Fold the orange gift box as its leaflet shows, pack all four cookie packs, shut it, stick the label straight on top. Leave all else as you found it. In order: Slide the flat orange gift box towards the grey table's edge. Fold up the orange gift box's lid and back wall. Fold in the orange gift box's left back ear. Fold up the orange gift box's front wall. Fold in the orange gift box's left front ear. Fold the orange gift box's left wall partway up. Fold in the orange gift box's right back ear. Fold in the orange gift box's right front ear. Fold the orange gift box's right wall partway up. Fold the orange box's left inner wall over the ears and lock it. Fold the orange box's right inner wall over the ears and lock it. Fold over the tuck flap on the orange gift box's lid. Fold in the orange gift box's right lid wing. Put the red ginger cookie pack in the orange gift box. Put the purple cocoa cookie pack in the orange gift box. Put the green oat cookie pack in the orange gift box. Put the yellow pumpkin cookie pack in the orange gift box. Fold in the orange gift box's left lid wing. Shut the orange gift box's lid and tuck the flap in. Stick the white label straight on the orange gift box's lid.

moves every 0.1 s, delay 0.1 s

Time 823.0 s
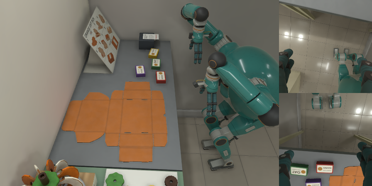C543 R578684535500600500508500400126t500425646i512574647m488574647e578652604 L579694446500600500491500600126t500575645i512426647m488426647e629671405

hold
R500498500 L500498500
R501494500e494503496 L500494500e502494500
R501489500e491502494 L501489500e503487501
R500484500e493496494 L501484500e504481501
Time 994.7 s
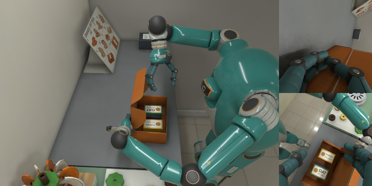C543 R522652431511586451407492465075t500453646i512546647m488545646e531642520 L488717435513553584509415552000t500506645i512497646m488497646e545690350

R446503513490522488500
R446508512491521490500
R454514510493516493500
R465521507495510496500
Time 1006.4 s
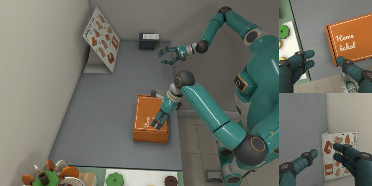C543 R535695541405531499469405502030t500476646i512523647m488523647e633653597 L519684408468595503537510592045t500531645i512470647m488470647e581650350

hold
hold
hold
Re502507500
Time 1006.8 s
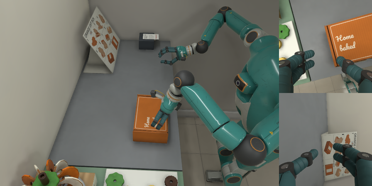C543 R535695541405531499469405502030t500476646i512523647m488523647e633653597 L519684408468595503537510592045t500531645i512470647m488470647e581650350

Re505513501
Re506517501
Re507519501
Re507520500
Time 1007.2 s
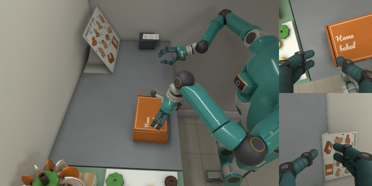C543 R535695541405531499469405502030t500476646i512523647m488523647e635658597 L519684408468595503537510592045t500531645i512470647m488470647e581650350

Re508521500
Re508524499
R500501501e509526498
Re509527496
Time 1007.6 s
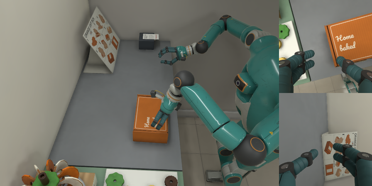C543 R535695540405531499469405502030t500476646i512523647m488523647e638667597 L519684408468595503537510592045t500531645i512470647m488470647e581650350

R501500508e513519498
R504501531
R506503553
R507501561
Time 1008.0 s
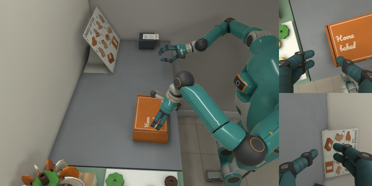C543 R536696549405531499469405502030t500476646i512523647m488523647e645672598 L519684408468595503537510592045t500531645i512470647m488470647e581650350

R507502562
R506503561
R506503561
R507502562
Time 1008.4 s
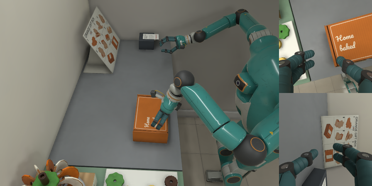C543 R539697576405531498469405502030t500476646i512523647m488523647e661659600 L519684408468595503537510592045t500531645i512470647m488470647e581650350

R508502561
R507503561
R507503561
R506502560
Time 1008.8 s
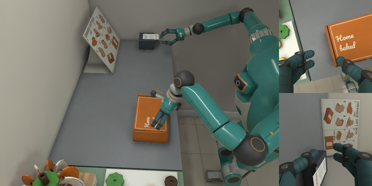C543 R542698602405531498469405502030t500476646i512523647m488523647e668656599 L519684408468595503537510592045t500531645i512470647m488470647e581650350

R506502561
R506503560e489508501 Le500499500
R506503552e488510500
R504502531e490506501
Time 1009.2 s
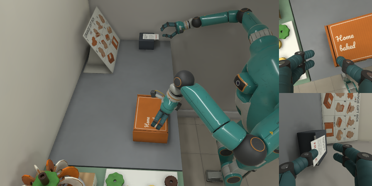C543 R545699628405531498469405502030t500476646i512523647m488523647e666657600 L519684408468595503537510592045t500531645i512470647m488470647e581650350

Re498502500
hold
hold
R497516499500500512500e502542495
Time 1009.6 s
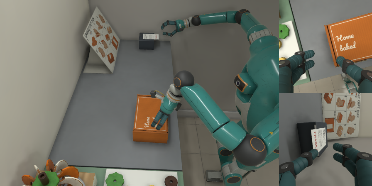C543 R545699633405531499469405502030t500476646i512523647m488523647e664659600 L519684408468595503537510592045t500531645i512470647m488470647e581650350

R493532497501499523500e497582486
R487535495501499523500e486581480
R483524496501500516500
R481510497501500508500
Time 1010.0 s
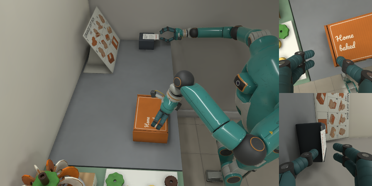C543 R541709632400505498495400500030t500476646i512523647m488523647e661683595 L519684408468595503537510592045t500531645i512470647m488470647e581650350

R482503498
R488500500
R496501501499501500500
hold
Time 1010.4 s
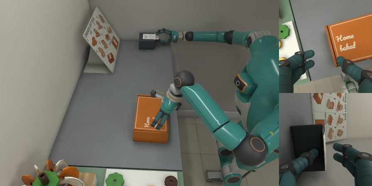C543 R535710632400500498500400500030t500476646i512523647m488523647e653690592 L519684408468595503537510592045t500531645i512470647m488470647e581650350

R500500500500500500500
hold
R500500500t500504500i500496500m500496500
Rt500505500i500494500m500494500
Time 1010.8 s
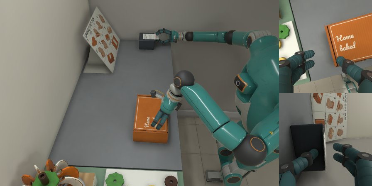C543 R535710632400500498500400500030t500476646i512523647m488523647e653690592 L519684408468595503537510592045t500531645i512470647m488470647e581650350

Rt500505500
Rt500505500i500494500m500494500
Rt500505500i500494500m500494500
Rt500505500i500494500m500494500
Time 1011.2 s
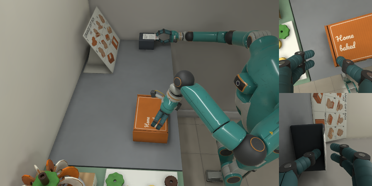C543 R535710632400500498500400500018t500482646i512517647m488517647e653690592 L519684408468595503537510592045t500531645i512470647m488470647e581650350

Rt500505500i500494500m500494500
Rt500505500i500494500m500494500
Rt500505500i500494500m500494500
Rt500505500i500493500m500494500
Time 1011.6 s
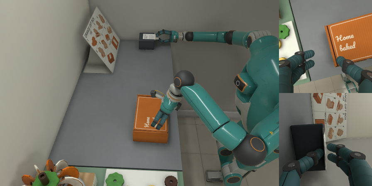C543 R535710632400500498500400500005t500488646i512510647m488510647e653690592 L519684408468595503537510592045t500531645i512470647m488470647e581650350

Rt500505500m500495500
Rt500502499i500497499m500498499
Rt500506497i500495497m500495497
Rt500510494i500491495m500492495
Rt500513494i500490495m500490496
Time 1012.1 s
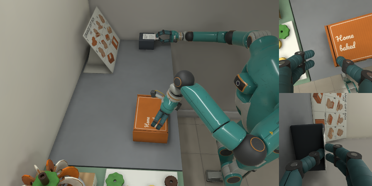C543 R535710632400500498500400500000t500491646i512506647m488506647e653690592 L519684408468595503537510592045t500531645i512470647m488470647e581650350

R501500500t500512494m500491496 Lt500497500i500504500m500504500
R503494500500500498500 Lt500488500i500512500m500512500
R505486500500500496500 Lt500497500i500502500m500502500
R508481500500500494500 Lt500498500i500502500m500502500
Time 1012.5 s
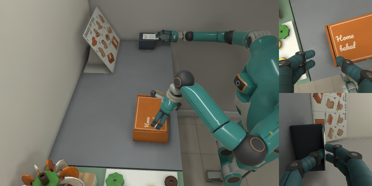C543 R535709632400501498499400500000t500493645i512505647m488505646e653689593 L519684408468595503537510592038t500528646i512473647m488473647e581650350

R509479500499500494500 Lt500495500i500506500m500506500
R509473500499500494500 Lt500494499i500505499m500505499
R510467500500500494500 Lt500498500i500503500m500503500
R510466495500500494500 Lt500498500i500502500m500502500
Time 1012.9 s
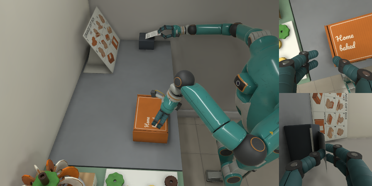C543 R539700632401510498490401501000t500493645i512505647m488505646e660677597 L519684408468595503537510592026t500522645i512479647m488479647e581650350

R509470487500499495500 Lt500495499i500504499m500504499
R504480471500499497500 Lt500499500i500501500m500501500
R498491455500500499500 Lt500495499i500504499m500504499
R495498446 Lt500499500i500501500m500501500
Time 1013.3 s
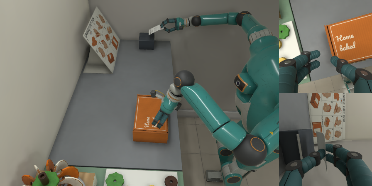C543 R542689625402517498482402501000t500493645i512505647m488505646e667661599 L519684408468595503537510592020t500518645i512482646m488482646e581650350

R495500443 Lt500495499i500504499m500504499
R495501442500500500500 Lt500502501i500499501m500499501
R494501442
R494501442500500500500 Li500498501m500498501
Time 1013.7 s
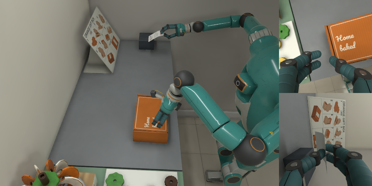C543 R540688601402518499482402501000t500493645i512505647m488505646e671665598 L519684408468595503537510592015t500516645i512484646m488484646e581650350

R494501442e489515499
R494501442
R495501442500500500500
R495502442
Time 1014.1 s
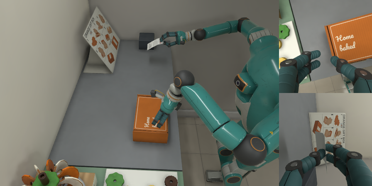C543 R537688576401517499483401501000t500493645i512505647m488505646e666672598 L519683408468595503537510592020t500519646i512482647m488482647e581649350

R494501441
R494501442500500499500e462525491
R494501442e458528486
R495501442e456533479
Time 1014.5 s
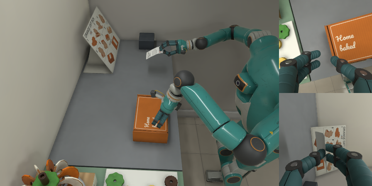C543 R535689551402517500483402501000t500493645i512505647m488505646e653684595 L519684408468595503537510592020t500519646i512482647m488482647e581650350

R495501441500500500500e454537472
R495502441e452536465
R494501442e454533459
R495500442e456529454
